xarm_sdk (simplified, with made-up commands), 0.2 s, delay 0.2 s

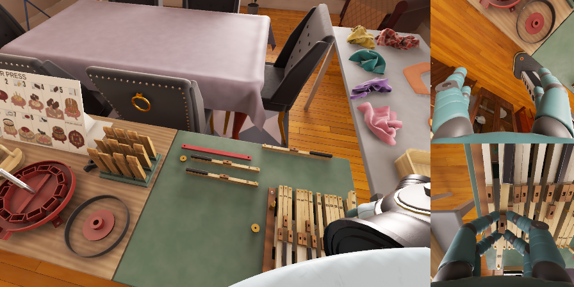R 113 -465 113, 0 0 -100, 62 79 0, 6, tips 19 -10 132, 19 13 132, -19 8 130, -19 -8 129. L 338 407 371, 0 0 -100, 0 -100 0, 112, tips 19 66 131, 19 -66 131, -19 -66 131, -19 66 131. Base. Camera 119 -31 730, 56 -25 -79, -41 -91 0
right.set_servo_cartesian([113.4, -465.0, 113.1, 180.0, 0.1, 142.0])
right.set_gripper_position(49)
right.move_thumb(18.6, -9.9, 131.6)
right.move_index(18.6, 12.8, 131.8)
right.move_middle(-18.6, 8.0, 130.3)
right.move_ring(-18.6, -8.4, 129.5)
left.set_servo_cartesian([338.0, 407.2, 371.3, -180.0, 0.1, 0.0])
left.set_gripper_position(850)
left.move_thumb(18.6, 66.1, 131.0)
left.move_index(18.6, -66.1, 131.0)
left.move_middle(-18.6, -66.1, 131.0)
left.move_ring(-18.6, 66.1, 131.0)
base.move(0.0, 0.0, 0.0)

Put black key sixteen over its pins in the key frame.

right.set_servo_cartesian([105.6, -473.5, 100.1, 179.9, 0.1, 142.6])
right.set_gripper_position(0)
right.move_thumb(18.6, -3.8, 128.6)
right.move_index(18.6, 3.7, 127.7)
right.move_middle(-18.6, 6.0, 129.3)
right.move_ring(-18.6, -6.4, 128.5)
left.set_servo_cartesian([338.1, 407.2, 371.4, -180.0, 0.1, 0.0])
